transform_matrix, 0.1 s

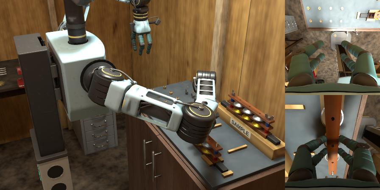R 452 -184 99, -3 0 -100, -100 -2 3, 23, tips 18 -19 131, 19 20 131, -19 20 131, -19 -19 131. L 362 175 332, 0 0 -100, 0 -100 0, 40, tips 18 28 131, 19 -28 131, -19 -28 131, -19 28 131. Base. Camera -159 -1049 831, 34 81 -48, 91 -40 -2
right matrix: 0.016 -1.000 -0.026 0.452 -1.000 -0.016 -0.001 -0.184 0.001 0.026 -1.000 0.099; gripper: 0.023; thumb: 0.018 -0.019 0.131; index: 0.019 0.020 0.131; middle: -0.019 0.020 0.131; ring: -0.019 -0.019 0.131
left matrix: 1.000 0.001 0.001 0.362 0.001 -1.000 0.003 0.175 0.001 -0.003 -1.000 0.332; gripper: 0.040; thumb: 0.018 0.028 0.131; index: 0.019 -0.028 0.131; middle: -0.019 -0.028 0.131; ring: -0.019 0.028 0.131
base: 0.000 0.000 0.000

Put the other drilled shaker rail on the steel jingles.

right matrix: 0.016 -1.000 -0.026 0.452 -1.000 -0.016 -0.001 -0.185 0.001 0.026 -1.000 0.099; gripper: 0.025; thumb: 0.018 -0.021 0.131; index: 0.019 0.022 0.131; middle: -0.019 0.022 0.131; ring: -0.019 -0.021 0.131
left matrix: 1.000 0.001 0.001 0.362 0.001 -1.000 0.002 0.174 0.001 -0.002 -1.000 0.332; ring: -0.019 0.029 0.131
